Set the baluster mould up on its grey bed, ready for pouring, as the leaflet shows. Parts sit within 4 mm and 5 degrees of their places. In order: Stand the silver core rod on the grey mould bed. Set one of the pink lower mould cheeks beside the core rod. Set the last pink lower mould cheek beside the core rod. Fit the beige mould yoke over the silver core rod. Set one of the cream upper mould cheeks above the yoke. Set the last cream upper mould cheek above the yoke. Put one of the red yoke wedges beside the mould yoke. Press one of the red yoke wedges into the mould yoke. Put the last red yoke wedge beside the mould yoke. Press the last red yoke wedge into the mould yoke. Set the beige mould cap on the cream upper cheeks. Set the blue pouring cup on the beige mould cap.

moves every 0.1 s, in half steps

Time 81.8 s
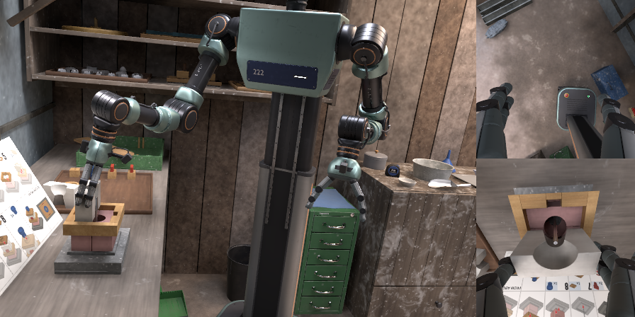C515 R412599494478597496516499401104t500439646i512561647m488560647e458555568 L578600507488595473408500539126t500575645i512426647m488426647e624552592

R501506501
R501506501
R501504501
R500504503
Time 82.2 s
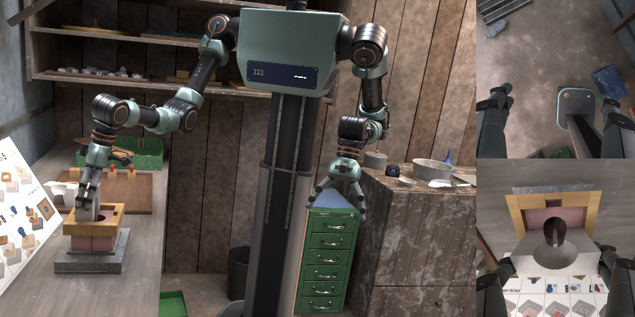C515 R411601494478598496516499401104t500439646i512561647m488560647e458555568 L578600507488595473408500539126t500575645i512426647m488426647e624552592

R499504501
R499504501
R501502501
hold
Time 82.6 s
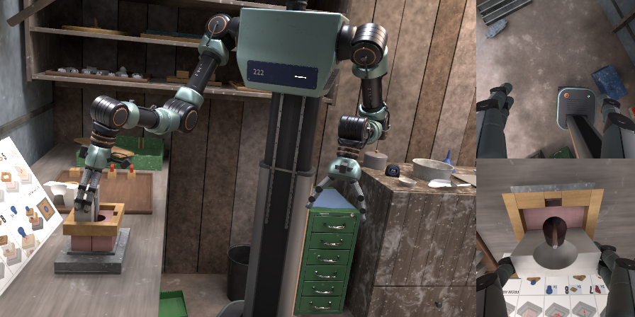C515 R411602494478597496516499401104t500439646i512561647m488560647e458555568 L578600507488595473408500539126t500575645i512426647m488426647e624552592

hold
Rt500514501i500488501m500488501
Rt500500501i500500501m500500501
R501498501t500499500i500502500m500502500
Rt500498500i500503500m500503500
R501496501t500497500i500503500m500503500
Rt500494500i500505500m500505500
Rt500494500i500503500
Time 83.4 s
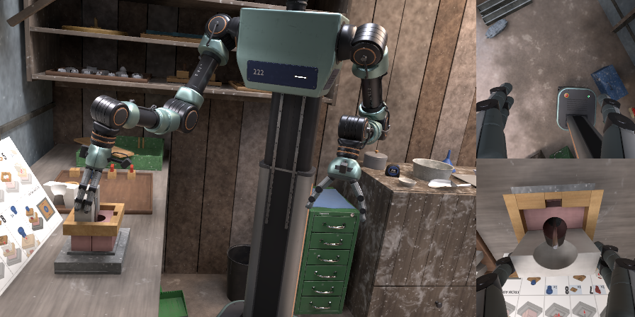C515 R411602494478598496516499401114t500434646i512566647m488565647e458555568 L578600507488595473408500539126t500575645i512426647m488426647e624552592

Rt500497500i500502500
hold
hold
R501466501
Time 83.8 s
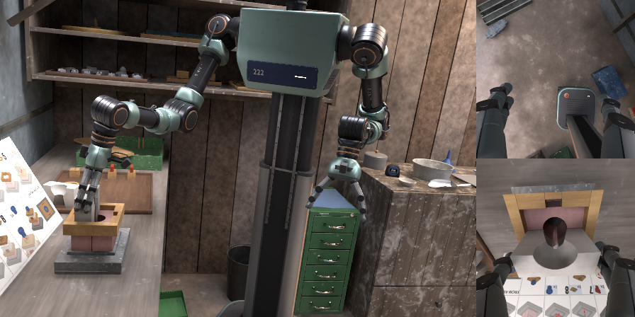C515 R411602494478598496516499401120t500431646i512568647m488568647e458555568 L578600507488595473408500539126t500575645i512426647m488426647e624552592

R500436503500502500500t500499500i500501500m500501500
R494424508499510499500
R488436522502520496500
R475454540502530493500
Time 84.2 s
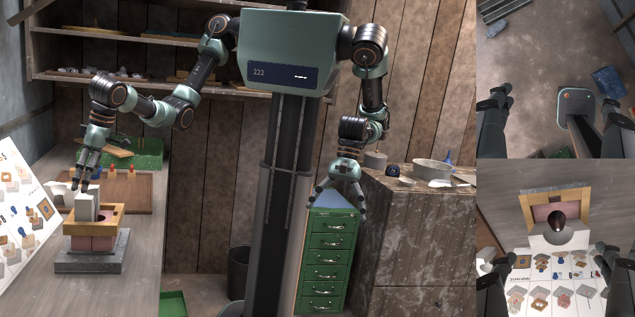C515 R410588497479598498507499400122t500430646i512569647m488569647e455554567 L578600507488595473408500539126t500575645i512426647m488426647e624552592

R464474555500536492500
R457488565499540490500
R455494569499540490500
R457500571499538490500
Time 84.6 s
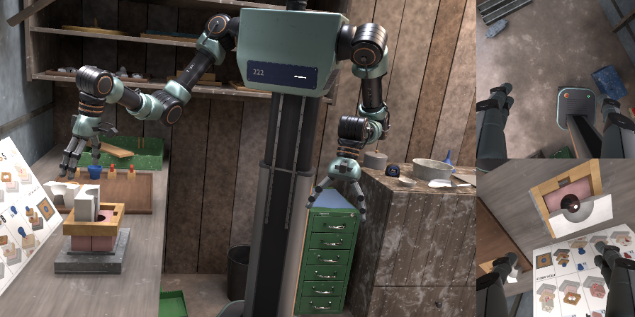C515 R401586510486599502479499402122t500430646i512569647m488569647e445552575 L578600507488595473408500539126t500575645i512426647m488426647e624552592

R458500569497538491500
R458500569497540491500
R458500567496540490500
R457502568496538490500
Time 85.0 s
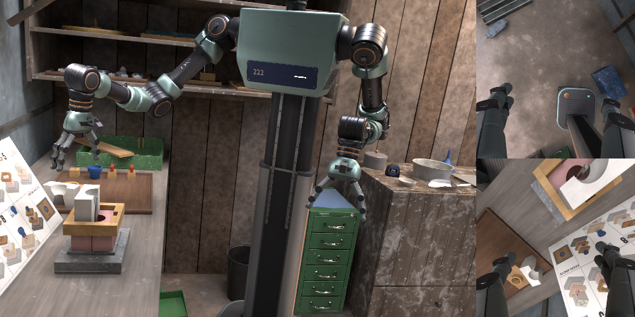C515 R392587524493600503453499412122t500430646i512569647m488569647e434548588 L578600507488595473408500539126t500575645i512426647m488426647e624552592

R455504569495538491500
R458504569493538493500
R458504569493540493500
R460502568495538494500
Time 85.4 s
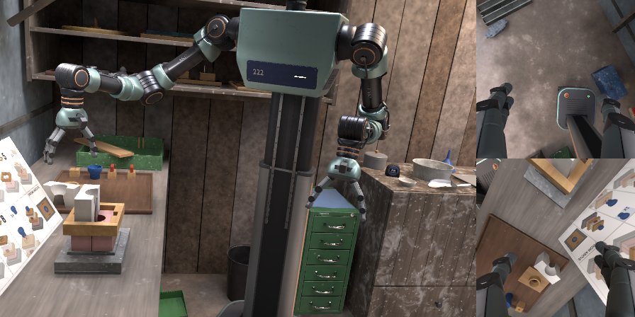C515 R383588537499600500431499428122t500430646i512569647m488569647e425539604 L578600507488595473408500539126t500575645i512426647m488426647e624552592

R460504568495538494500
R460508568492538494500
R461512567492538494500
R461514567492538494500
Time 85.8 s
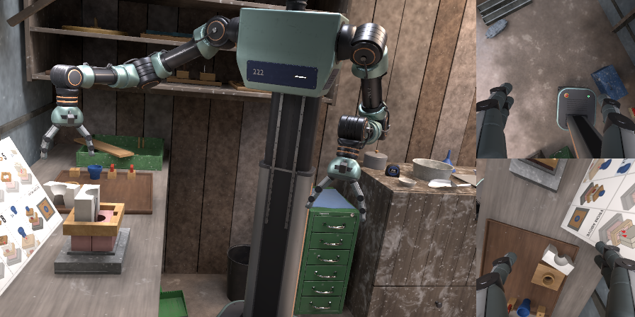C515 R374591551503600494414500450122t500430646i512569647m488569647e418528618 L578600507488595473408500539126t500575645i512426647m488426647e624552592

R461518567490538495500
R463526562492538497500
R464536561492540497500
R471546549490538498500
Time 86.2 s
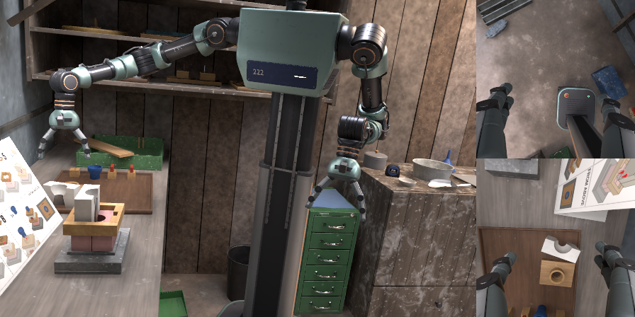C515 R366597563503599487403500475122t500430646i512569647m488569647e416518627 L578600507488595473408500539126t500575645i512426647m488426647e624552592

R476556542490538498500
R485566531492538500500
R491570522492538500500
R495564513493534501500
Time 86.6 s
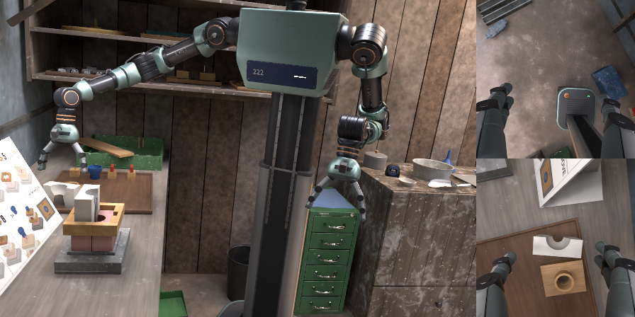C515 R363611569500598481400500502122t500430646i512569647m488569647e419523628 L578600507488595473408500539126t500575645i512426647m488426647e624552592

R498550507493526501500
R503530503496514501500
R503510500499506501500
R501498499
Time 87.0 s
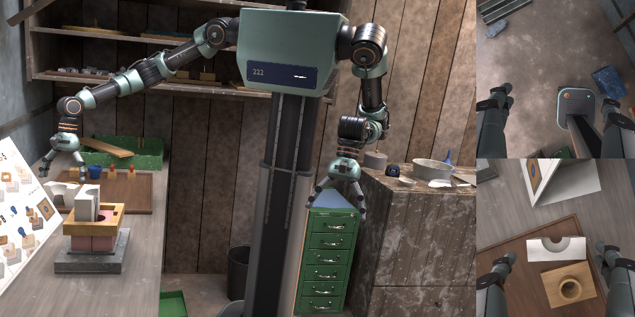C515 R362616569497598478401500511122t500430646i512569647m488569647e421528627 L578600507488595473408500539126t500575645i512426647m488426647e624552592

hold
R503500500
R499520496
R496542493
R499554493
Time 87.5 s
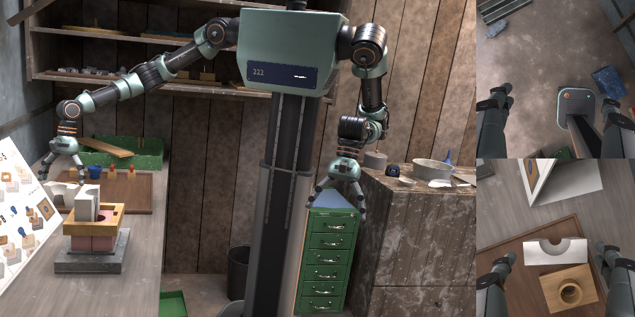C515 R362621569497598478401500511122t500430646i512569647m488569647e423532623 L578600507488595472408500539126t500575645i512426647m488426647e624552592

R502548496500500500500
R503528500
hold
hold
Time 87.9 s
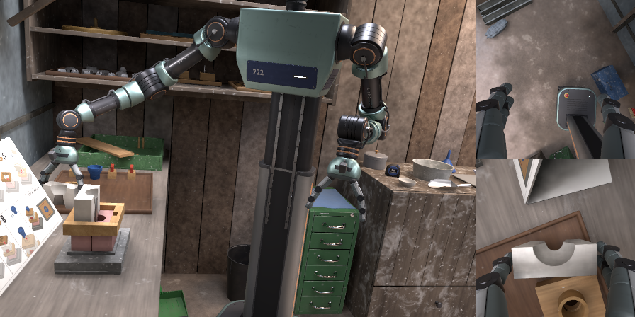C515 R362628568498598478401500511122t500430646i512569647m488569647e425537618 L578600507488595473408500539126t500575645i512426647m488426647e624552592

hold
R503496500
Rt500505500i500497500m500497500
Ri500496500m500496500
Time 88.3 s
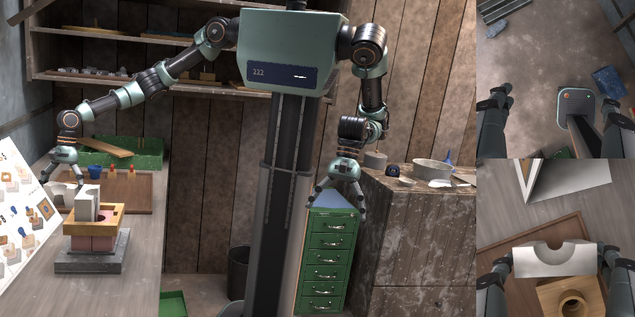C515 R362628568497598478401500511120t500431646i512568647m488568647e425537618 L578600507488595473408500539126t500575645i512426647m488426647e624552592

Rt500505500i500496500m500496500
Ri500496500m500496500
Rt500502500i500496500m500496500
Rt500502500i500496500m500496500
Rt500502500i500496500m500496500
Rt500498500i500501500m500501500
Rt500509502i500494501m500494501
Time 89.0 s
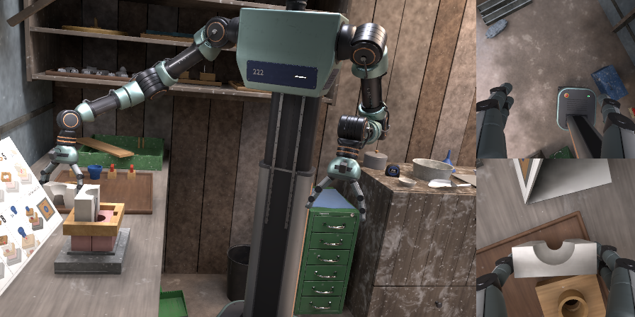C515 R362628568497598478401500511109t500435646i512562647m488562647e425537618 L578600507489595473408500539126t500575645i512426647m488426647e624552592

Rt500521502i500485502m500485502
Rt500530502i500477502m500477502
Rt500528501
Rt500528500i500476501m500476501
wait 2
R501466501
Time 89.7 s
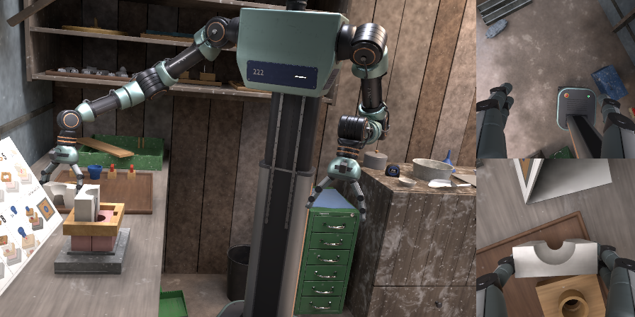C515 R362628568497598478401500511104t500439646i512560647m488560647e425537619 L578600507488595473408500539126t500575645i512426647m488426647e624552592

R504434499
R523418487500502500500
R550422475
R575430460500504500500
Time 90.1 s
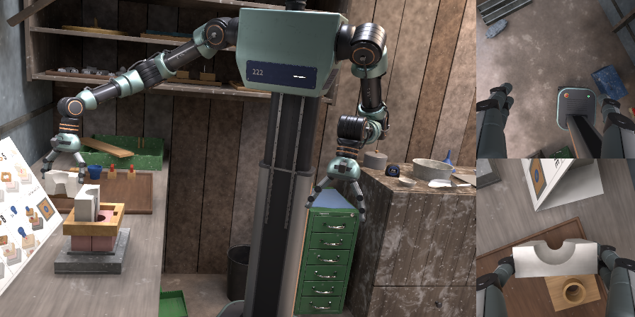C515 R366614566497598479401499512104t500439646i512560647m488560647e421527629 L578600507489595473408500539126t500575645i512426647m488426647e624552592

R587444452499508499500
R594452448499512499500
R595452447499514499500
R595452447500516500500
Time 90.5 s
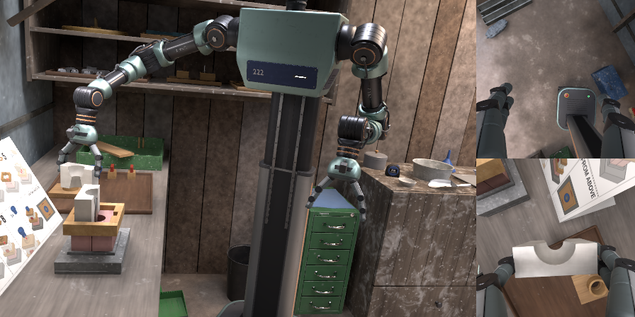C515 R383604556495598479402499520104t500439646i512560647m488560647e418515634 L578600507489595473408500539126t500575645i512426647m488426647e624552592

R594452445499520499500
R591454439499526499500
R589458434500530500500
R582464426500534500500
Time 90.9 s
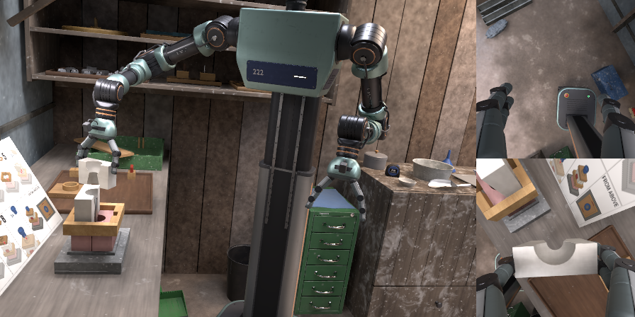C515 R402596544492598480407499536104t500439646i512560647m488560647e421524632 L578600507489595472408500539126t500575645i512426647m488426647e624552592

R575468422500536500500
R566474419500538500500
R559480417500538500500
R551486422500538500500
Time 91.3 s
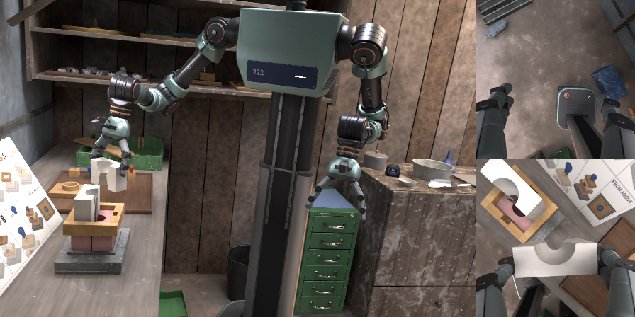C515 R415591528487598483419499559104t500439646i512560647m488560647e440552613 L578600507489595473408500539126t500575645i512426647m488426647e623552592

R545488425500540500500
R540490432500540500500
R538490435500538500500
R536490439501538501500
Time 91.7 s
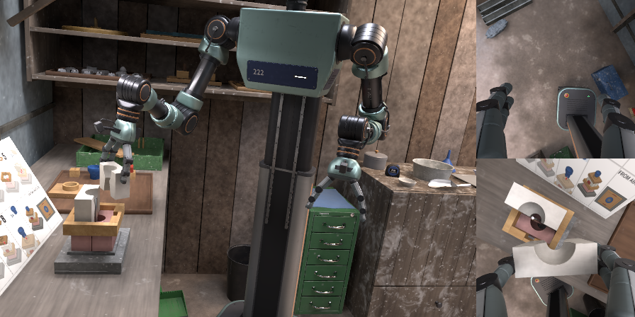C515 R423590513483598487439499579104t500439646i512560647m488560647e458562590 L578600507489595473408500539126t500575645i512426647m488426647e623552592

R533488439501538501500
R529492440499540501500
R517500445499538501500
R500514456500538500500
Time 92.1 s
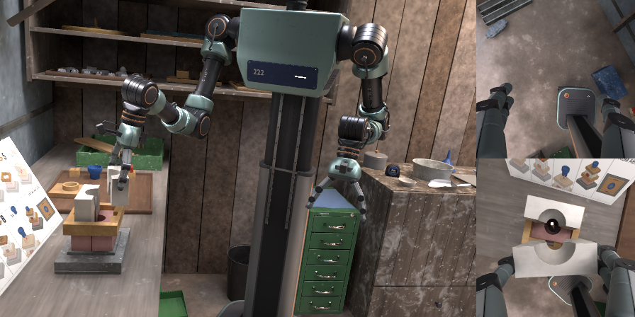C515 R429589500480598493463499593104t500439646i512560647m488560647e469561573 L578600507488595473408500539126t500575645i512426647m488426647e624552592

R483524470500536500500
R471528483499530501500
R471524492499522501500
R483512499500512500500
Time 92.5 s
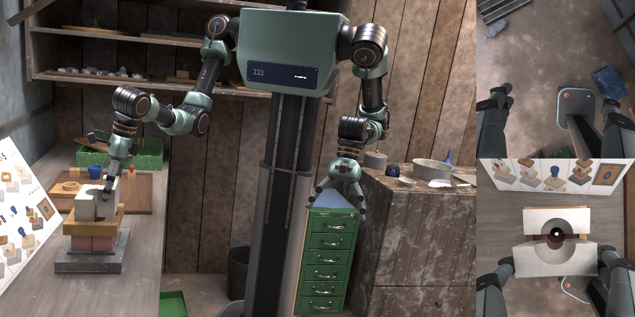C515 R424595495478598498484498599104t500439646i512560647m488560647e467558567 L578600507488595473408500539126t500575645i512426647m488426647e624552592

R493502501
hold
R503496503499500501500
hold
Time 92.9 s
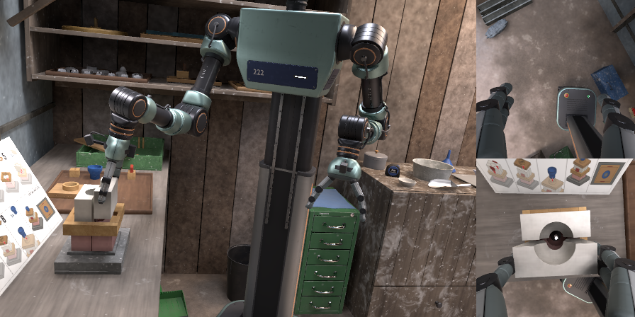C515 R423596495478598498486498599104t500439646i512560647m488560647e466558567 L578600507488595473408500539126t500575645i512426647m488426647e624552592

hold
hold
R499498501
R497500503500500497500
R494500505
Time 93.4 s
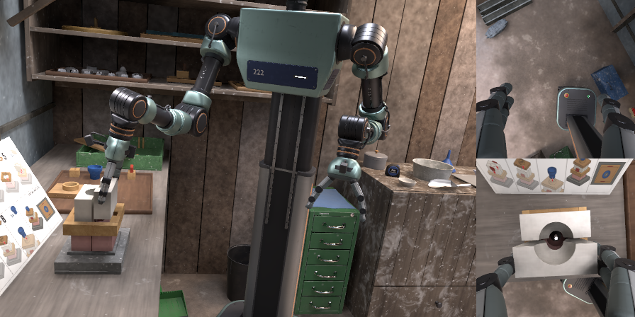C515 R423596495479598498486499599104t500439646i512560647m488560647e466558567 L578600507488595473408500539126t500575645i512426647m488426647e624552592

R494500505
R496504504
R500508503
R501508501
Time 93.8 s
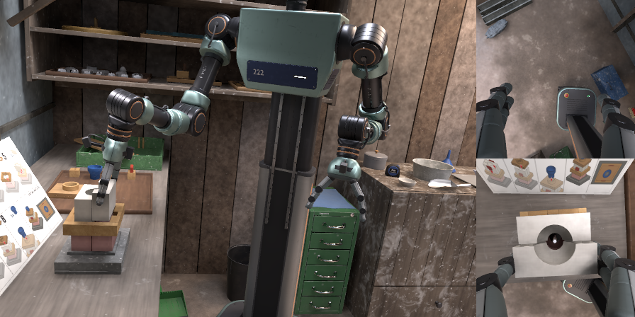C515 R421598496479598498486499599104t500439646i512560647m488560647e465558568 L578600507488595473408500539126t500575645i512426647m488426647e624552592

R503506503
R501506501
R503508503
R501508501
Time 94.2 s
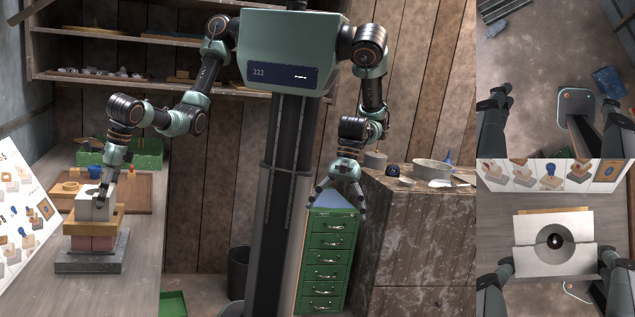C515 R422600496479598498486499599104t500439646i512560647m488560647e465558568 L578600507488595473408500539126t500575645i512426647m488426647e624552592

R501506501
R501508501
R503506503
R503502503
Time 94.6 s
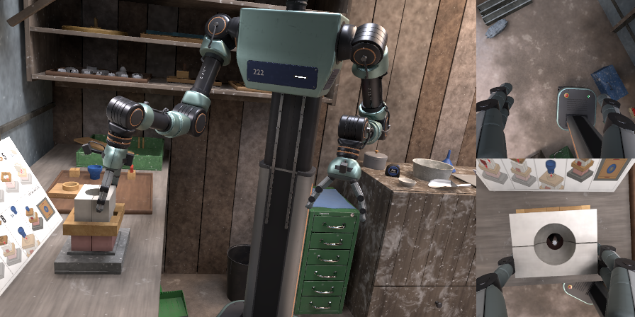C515 R422602496479598498486499599104t500439646i512560647m488560647e466558568 L578600507488595473408500539126t500575645i512426647m488426647e624552592

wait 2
R501502501t500521501i500482501m500482501
R501500501t500507501i500494501m500494501
Rt500499500i500501500m500501500
R501498501t500498500i500502500m500502500
R501496501t500497500i500503500m500503500
Rt500496500i500504500m500504500
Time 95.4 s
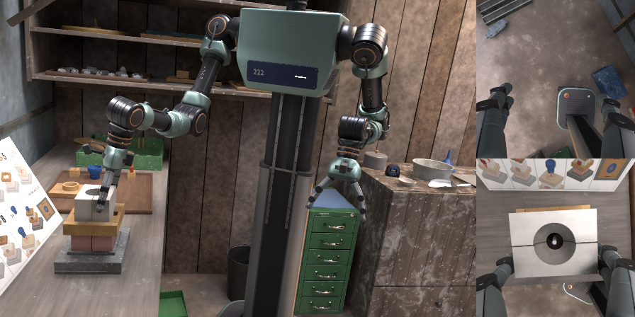C515 R422602496479598498486499599110t500436645i512563647m488563647e466558569 L578600507488595473408500539126t500575645i512426647m488426647e624552592

Rt500494500i500506500m500506500
Rt500496500i500503500m500503500
Ri500502500m500502500
hold
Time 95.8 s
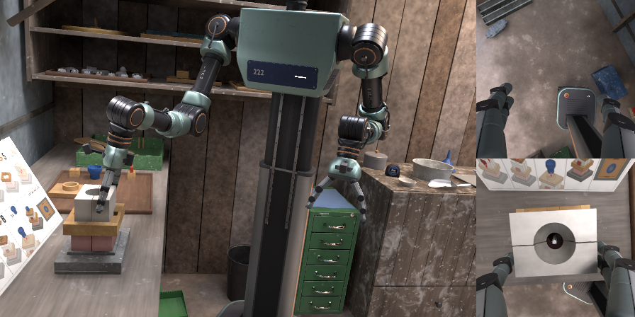C515 R422602496479598498486499599120t500431645i512568647m488568647e466558568 L578600507488595473408500539126t500575645i512426647m488426647e624552592

R501492501
R501466501
R497440503t500506500i500496500m500496500
R484430512t500514500i500489500m500489500
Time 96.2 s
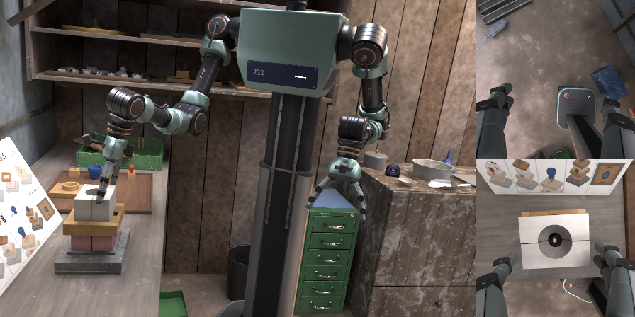C515 R421594496479598498486499599115t500434646i512566647m488566647e465558568 L578600507488595473408500539126t500575645i512426647m488426647e624552592

R469436526501498499500i500489500m500489500
R450448552502498496500i500489500m500489500
R437464576500496494500t500504500i500489500m500489500
R442490596499494490500t500503500i500489500m500489500
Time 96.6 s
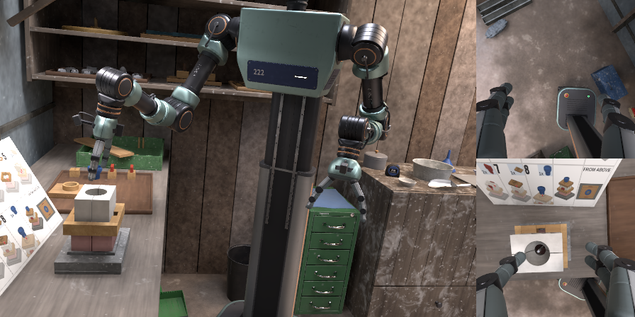C515 R411585507482598498484499599090t500445646i512552647m488552647e453556574 L578601507488595473408500539126t500575645i512426647m488426647e624552592

R455512607500492486500t500505500i500489500m500489500
R477532607501490483500t500507500i500489500m500489500
R491544604502488479500t500508500i500489500m500489500
R505556599504484475500t500508500i500490500m500490500
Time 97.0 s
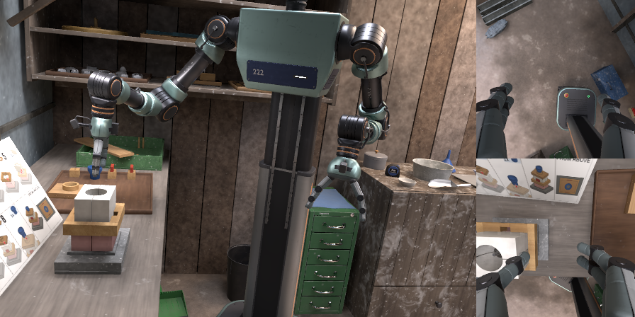C515 R406592529495600498476501597070t500452646i512539647m488539647e438552599 L578600507488595473408500539126t500575645i512426647m488426647e624552592

R510558595504482472500t500509500i500495500m500495500
R503550585502486476500t500508500i500496500m500496500
R490540578502488482500t500505500
R472536584503492486500t500505499i500493499m500493499
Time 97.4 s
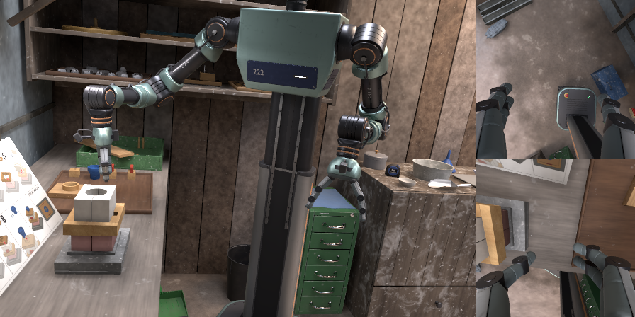C515 R406603546510599500466503594057t500461646i512534647m488535647e431543618 L578600507488595473408500539126t500575645i512426647m488426647e624552592

R457536592503494489500t500503500i500499500m500499500
R449536597500496492500t500506499i500496499m500496499
R450534599500496494500t500502500i500502500m500502500
R453530602500496494500i500502500m500502500
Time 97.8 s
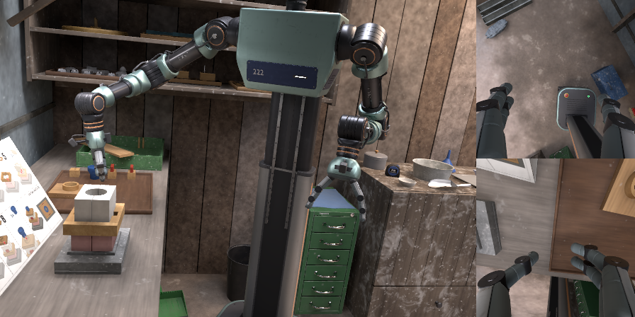C515 R396610566516599502464504593050t500465645i512532646m488532646e424530630 L578600507488595473408500539126t500575645i512426647m488426647e624552592

R456528602502496496500
R458524605502496496500
R461522605502496496500
R462518609502498496500
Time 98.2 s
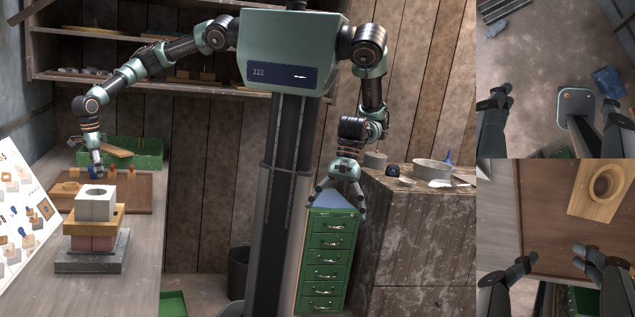C515 R387616587519598503462505592052t500465645i512534647m488534647e419517636 L578600507488595473408500539126t500575645i512426647m488426647e624552592

R467516611502498496500
R469514614
R475512611501498499500
R478506611501498499500
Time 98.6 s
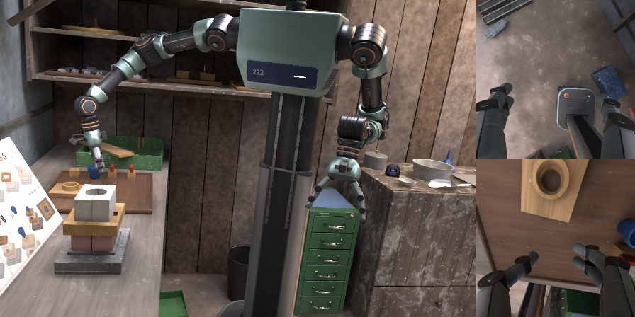C515 R380619610521598504461505592052t500465645i512534647m488534647e417508638 L578600507488595472408500539126t500575645i512426647m488426647e624552592

R479504613501498499500
R483502614501498499500
R490500616
R493498616501500499500
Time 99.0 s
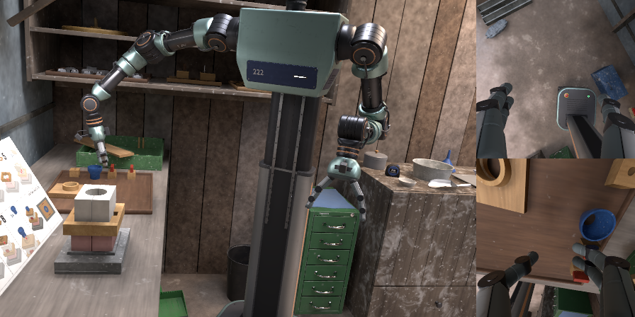C515 R377619633522597504460505592052t500465645i512534647m488534647e418505640 L578600507488595473408500539126t500575645i512426647m488426647e624552592

R496498610
R501504592
R505508572
R506506538
